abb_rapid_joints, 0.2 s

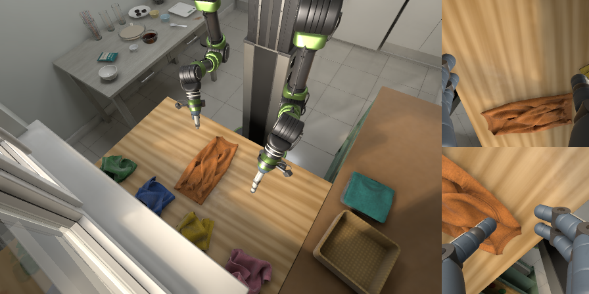R joints -16 -21 138 16 -79 151, 358 -124 977, 7 -6 -100, -70 -71 -1, 43, tips 0 -31 145, 12 30 147, -12 29 147. L joints 16 0 132 16 -94 154, 460 306 1042, 3 8 -100, 96 -27 0, 126, tips 0 76 145, 12 -74 147, -12 -74 146. Torso joints 698. Base. Camera 820 407 1833, -40 -35 -85, -57 82 -7
T_ROB_R: MoveAbsJ [-15.6,-21.3,138.4,15.6,-79.4,150.6], vmax, fine, tool0;
T_ROB_R: g_MoveTo 43.1;
T_ROB_R: Set_thumb [0.0,-30.7,145.5];
T_ROB_R: Set_index [11.5,29.5,146.7];
T_ROB_R: Set_middle [-11.5,29.5,146.8];
T_ROB_L: MoveAbsJ [15.7,-0.4,132.0,16.2,-93.8,153.7], vmax, fine, tool0;
T_ROB_L: g_MoveTo 126.1;
T_ROB_L: Set_thumb [0.0,75.5,145.4];
T_ROB_L: Set_index [11.5,-74.2,146.5];
T_ROB_L: Set_middle [-11.5,-74.2,146.4];
Set_torso [697.9];
Set_base [0.0,0.0,0.0];

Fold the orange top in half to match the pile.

T_ROB_R: MoveAbsJ [-16.1,-22.6,139.3,14.8,-78.6,152.0], vmax, fine, tool0;
T_ROB_R: g_MoveTo 43.5;
T_ROB_R: Set_index [11.5,29.2,146.7];
T_ROB_R: Set_middle [-11.5,29.1,146.8];
T_ROB_L: Set_index [11.5,-74.1,146.6];
T_ROB_L: Set_middle [-11.5,-74.1,146.5];
